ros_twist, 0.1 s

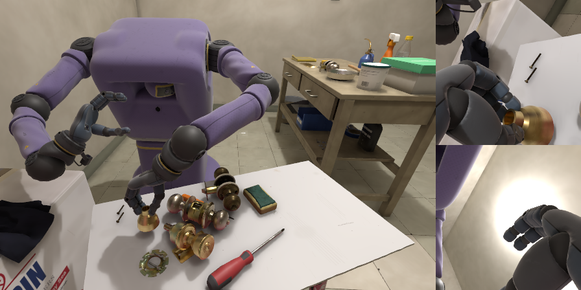R 586 22 261, -22 97 11, -55 -21 81, 69, tips 16 -2 105, 26 82 107, 7 82 107. L 718 100 80, 26 -7 -96, 17 99 -3, 14, tips 15 -26 105, 26 -55 106, 7 -55 106. Camera 1088 278 461, -87 -3 -48, -4 100 1

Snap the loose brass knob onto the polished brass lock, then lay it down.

right_twist: {linear: {x: 0.000, y: 0.000, z: 0.000}, angular: {x: 0.00, y: 0.00, z: 0.00}}
right_gripper: {position: 0.069}
right_thumb: {thumb_x: 0.000, thumb_y: 0.000, thumb_z: 0.000}
right_index: {index_x: 0.000, index_y: 0.000, index_z: 0.000}
right_middle: {middle_x: 0.000, middle_y: 0.000, middle_z: 0.000}
left_twist: {linear: {x: -0.054, y: -0.012, z: 0.149}, angular: {x: -0.50, y: -0.09, z: -0.09}}
left_gripper: {position: 0.000}
left_thumb: {thumb_x: 0.000, thumb_y: 0.000, thumb_z: 0.000}
left_index: {index_x: 0.000, index_y: 0.000, index_z: 0.000}
left_middle: {middle_x: 0.000, middle_y: 0.000, middle_z: 0.000}
